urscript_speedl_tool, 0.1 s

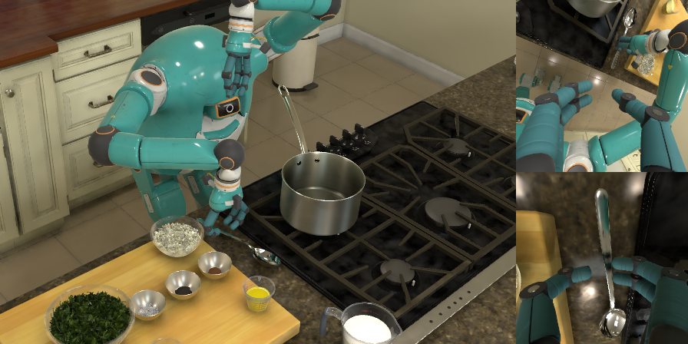R -17 1167 1393, -3 100 5, 70 -1 72, 27, tips 0 -22 129, 12 21 130, -12 22 131. L -9 899 1619, -7 93 -37, -41 -37 -84, 28, tips 0 23 146, 12 -22 147, -12 -22 147. Camera 2108, 3 58 82, 100 -6 0

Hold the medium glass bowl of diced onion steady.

speedl(in_tool([0.016, 0.022, 0.006, 0.03, -0.53, -0.13]), a=5) # right
rq_move(193) # right
set_thumb([0.000, 0.000, 0.000]) # right
set_index([0.000, 0.000, 0.000]) # right
set_middle([0.000, 0.000, 0.000]) # right
speedl(in_tool([0.000, 0.000, 0.000, 0.00, 0.00, 0.00]), a=5) # left
rq_move(199) # left
set_thumb([0.000, 0.000, 0.000]) # left
set_index([0.000, 0.000, 0.000]) # left
set_middle([0.000, 0.000, 0.000]) # left
